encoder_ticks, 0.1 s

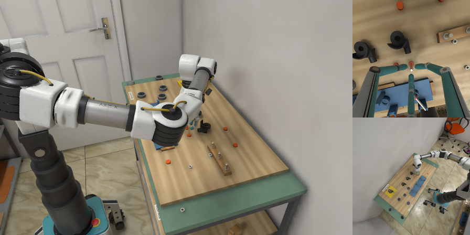R joints 73 29 -72 78 -109 94 10, 596 -87 78, 0 0 -100, -81 -59 0, 24, tips 0 -18 200, 16 9 199, -16 9 200. Torso joints 335. Base. Camera 154 -885 782, 35 73 -59, 89 -45 -3
2881,2378,1229,2932,812,3121,2156,24,0,-18,200,16,9,199,-16,9,200,335,0,0,2048

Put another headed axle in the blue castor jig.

2867,2380,1224,2932,802,3102,2158,24,0,-19,200,16,9,199,-16,9,200,335,0,0,2048
